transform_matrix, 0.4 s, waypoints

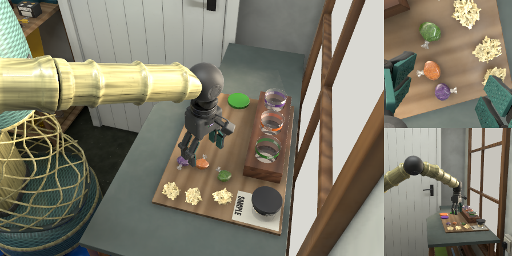R 772 -387 937, 1 1 -100, -81 -59 -2, 86. Camera 712 -984 1631, 4 70 -71, 100 -5 1
matrix: 0.593 -0.805 0.013 0.772 -0.805 -0.593 0.008 -0.387 0.001 -0.015 -1.000 0.937; gripper: 0.086

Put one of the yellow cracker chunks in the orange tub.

matrix: 0.768 -0.641 -0.003 0.686 -0.641 -0.768 -0.001 -0.438 -0.002 0.003 -1.000 0.898
